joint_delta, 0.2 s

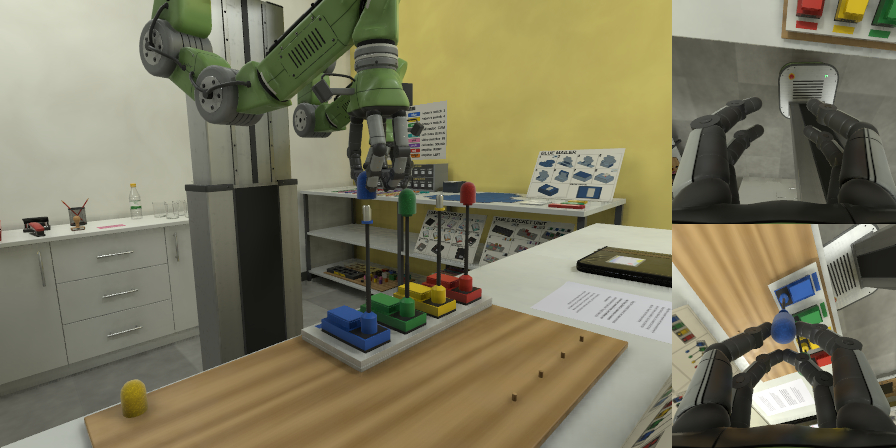R joints -11 -27 70 74 111 159 -30, 428 -132 1025, 0 0 -100, -88 47 0, 20, tips 18 -18 146, 18 18 146, -18 3 146, -18 -7 146. L joints -8 -62 47 126 57 -145 153, 221 180 993, 0 0 -100, -4 -100 0, 49, tips 18 33 147, 18 -32 147, -18 -32 147, -18 32 147. Torso joints 833. Base. Camera 775 -579 1057, -69 71 -17, 72 69 -3

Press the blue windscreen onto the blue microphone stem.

R500502498500501499500485t500518493i500474488m500474485r500523486 L500500500500500500500501t500500501i500500500m500500500r500500500 B500500500
